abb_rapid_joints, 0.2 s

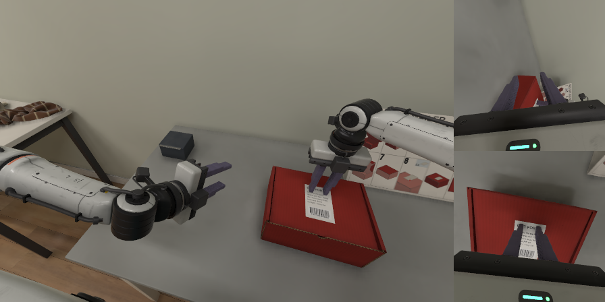R joints 86 23 -94 70 89 -84 43, 561 -139 131, 0 0 -100, 6 -100 0, 30. L joints 77 61 -109 143 -4 -65 1, 462 140 201, 84 -28 -47, 44 -15 88, 53. Torso joints 397. Base. Head 18 42. Camera 149 26 593, 71 23 -67, 31 -95 0
T_ROB_R: MoveAbsJ [86.5,22.9,-93.9,69.6,88.8,-83.9,43.3], vmax, fine, tool0;
T_ROB_R: g_MoveTo 29.9;
T_ROB_L: MoveAbsJ [76.5,60.7,-108.8,143.0,-3.5,-64.8,1.0], vmax, fine, tool0;
T_ROB_L: g_MoveTo 53.3;
Set_torso [396.7];
Set_base [0.0,0.0,0.0];
Set_head [18.0,41.9];

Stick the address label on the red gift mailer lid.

T_ROB_R: MoveAbsJ [86.3,22.8,-94.0,69.3,88.9,-83.8,43.1], vmax, fine, tool0;
T_ROB_L: MoveAbsJ [78.6,68.7,-109.0,142.8,-0.1,-56.7,-2.4], vmax, fine, tool0;
T_ROB_L: g_MoveTo 56.3;
Set_base [-0.1,0.0,0.0];
